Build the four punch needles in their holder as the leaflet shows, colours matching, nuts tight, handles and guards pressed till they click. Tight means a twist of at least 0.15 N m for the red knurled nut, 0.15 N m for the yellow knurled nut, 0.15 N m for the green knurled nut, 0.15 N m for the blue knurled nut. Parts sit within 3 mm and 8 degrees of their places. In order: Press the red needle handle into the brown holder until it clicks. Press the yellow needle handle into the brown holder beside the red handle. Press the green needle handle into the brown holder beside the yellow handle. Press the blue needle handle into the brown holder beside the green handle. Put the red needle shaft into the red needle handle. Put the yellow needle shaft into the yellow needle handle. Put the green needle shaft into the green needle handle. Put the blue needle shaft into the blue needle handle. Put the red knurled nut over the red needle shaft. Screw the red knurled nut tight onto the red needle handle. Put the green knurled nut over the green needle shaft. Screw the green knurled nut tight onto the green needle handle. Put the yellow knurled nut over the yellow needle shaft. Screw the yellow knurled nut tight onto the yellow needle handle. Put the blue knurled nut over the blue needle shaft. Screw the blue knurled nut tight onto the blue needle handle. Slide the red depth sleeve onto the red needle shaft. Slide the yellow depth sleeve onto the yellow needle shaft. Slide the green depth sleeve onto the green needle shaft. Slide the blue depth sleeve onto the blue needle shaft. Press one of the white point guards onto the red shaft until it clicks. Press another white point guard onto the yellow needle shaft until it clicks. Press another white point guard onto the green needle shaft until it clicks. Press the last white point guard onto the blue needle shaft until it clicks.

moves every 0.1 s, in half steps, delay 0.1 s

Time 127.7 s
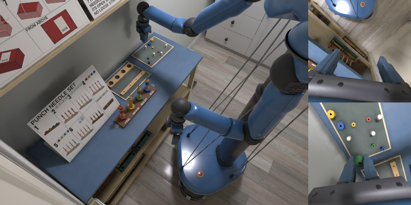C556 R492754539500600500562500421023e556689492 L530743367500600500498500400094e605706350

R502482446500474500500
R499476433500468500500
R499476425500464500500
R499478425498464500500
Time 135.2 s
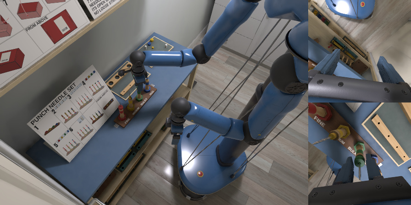C556 R486755443500600500465500594032e565700455 L530743367500600500498500400094e605706350

R500498500500492500500
R502498500500454500500
R500498500500412500500
R500500500500396500500
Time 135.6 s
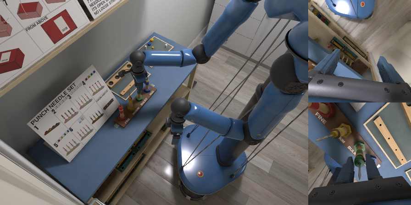C556 R486755443500600500451500587030e565700455 L530743367500600500498500400094e605706350

R500500500500392500500
R500500500500392500500
R500500500500392500500
R500500500500392500500
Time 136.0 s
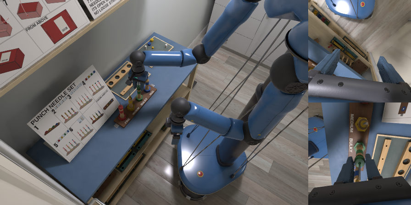C556 R486755443500600500403500523030e565700455 L530743367500600500498500400094e605706350

R500500500500392500500
R502498500500392500500
R502498500500392500500
R500500500500392500500
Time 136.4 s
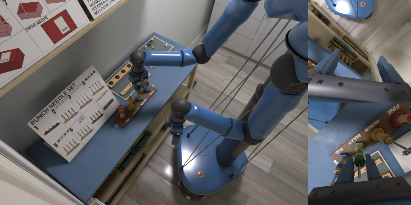C556 R486755443500600500418500443030e565700455 L530743367500600500498500400094e605706350

R500500500500392500500
R500500500500392500500
R500500500500392500500
R500500500500392500500
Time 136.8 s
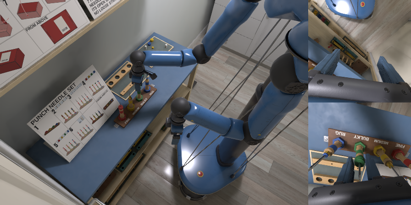C556 R486755443500600500487500401030e565700455 L530743367500600500498500400094e605706350

R500498500500392500500
R500498500500392500500
R500500500500392500500
R500500500502392500500
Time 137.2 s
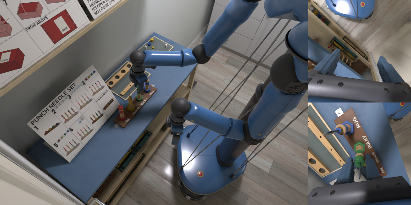C556 R486755443500600499565500424030e565700455 L530743367500600500498500400094e605706350

R500500500502392502500
R500500500500392500500
R502500500500392500500
R500498500500392500500
